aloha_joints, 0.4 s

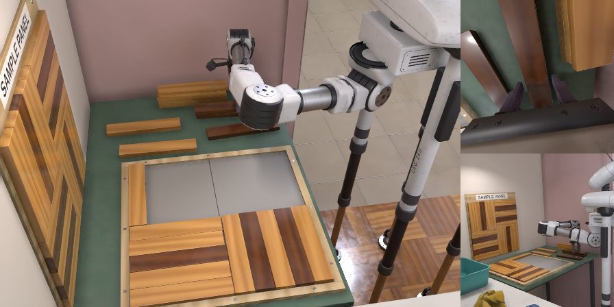R joints -21 101 88 125 -100 -85 -97, 531 -262 39, 0 0 -100, -13 -99 0, 57. Torso joints 536. Base. Camera 904 984 977, -20 -72 -67, -96 27 0
[-0.372, 1.759, 1.535, 2.188, -1.743, -1.491, -1.685, 0.52, 0.536, 0.000, 0.000, 0.000]

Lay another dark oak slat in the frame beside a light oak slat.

[-0.372, 1.757, 1.538, 2.188, -1.740, -1.490, -1.685, 0.32, 0.536, 0.000, 0.000, 0.000]
